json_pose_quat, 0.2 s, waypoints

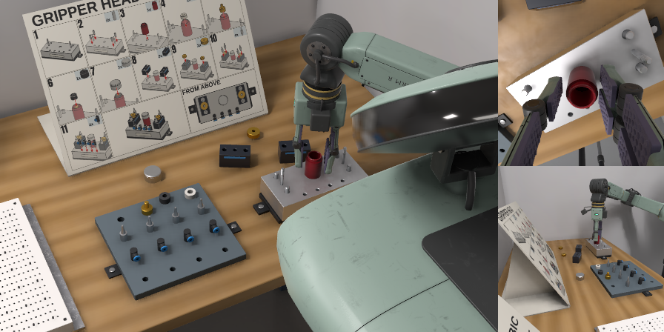R 621 -146 84, 0 0 -100, -50 -87 0, 38. Base. Camera -271 483 1070, 64 -36 -68, -47 -88 3
{"arm": {"position": [0.621, -0.146, 0.084], "rotation": [0.002, -0.966, 0.258, 0.000], "gripper": 0.038}, "base": [0.000, 0.000, 0.000]}

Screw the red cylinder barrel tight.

{"arm": {"rotation": [0.002, -0.999, 0.044, 0.001]}}
